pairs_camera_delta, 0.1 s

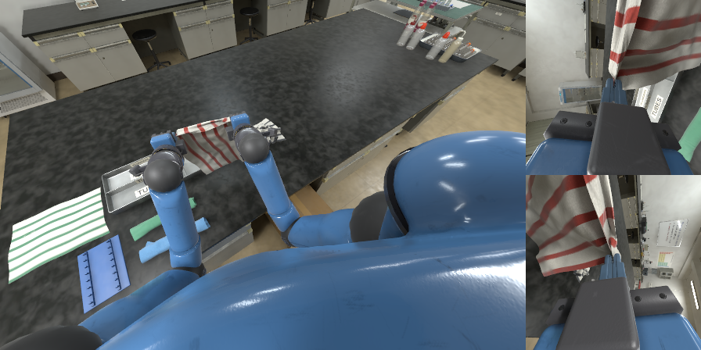R -95 -188 604, -33 -55 77, -13 -78 -61, 3. L -294 -120 564, -33 -55 77, 14 78 61, 3. Base. Head -21 59. Camera 1590, 0 -52 -86

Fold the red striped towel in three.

R: position x=+4 y=-1 z=+0 rotation rx=+0.0 ry=-0.1 rz=+0.0 grip=-3 | L: position x=+3 y=-1 z=+0 rotation rx=+0.0 ry=-0.3 rz=+0.0 grip=+2 | base forward=+0 left=+10 turn_left=+2.1
